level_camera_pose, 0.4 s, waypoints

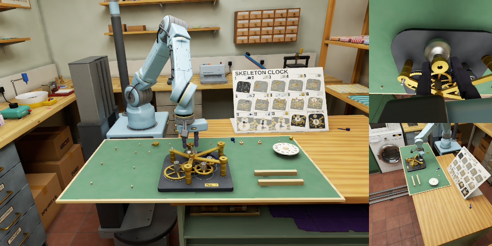R -13 404 782, 0 100 1, 98 0 20, 32. Base. Camera 482, -2 38 93, 100 5 0
R497601446500600501598500520032 B500500500

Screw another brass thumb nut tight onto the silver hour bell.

R498601443500600501568500573032
